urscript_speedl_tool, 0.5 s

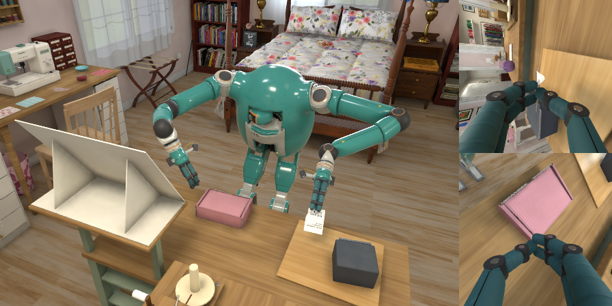R -130 754 1010, 44 86 -25, 42 -45 -79, 0, tips 0 -6 145, 12 3 146, -12 3 146. L 299 750 874, -33 41 -85, 12 91 39, 0, tips 0 8 145, 12 -5 146, -12 -5 146. Base. Camera 884, 0 52 85, 100 -1 0

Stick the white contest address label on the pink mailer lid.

speedl(in_tool([-0.023, 0.014, 0.000, -0.07, -0.02, 0.24]), a=5) # right
rq_move(255) # right
set_thumb([0.000, 0.000, 0.000]) # right
set_index([0.000, 0.000, 0.000]) # right
set_middle([0.000, 0.000, 0.000]) # right
speedl(in_tool([0.228, 0.017, -0.022, -0.08, 0.06, 0.02]), a=5) # left
rq_move(255) # left
set_thumb([0.000, 0.000, 0.000]) # left
set_index([0.000, 0.000, 0.000]) # left
set_middle([0.000, 0.000, 0.000]) # left
set_base([0.000, 0.000, 0.000])
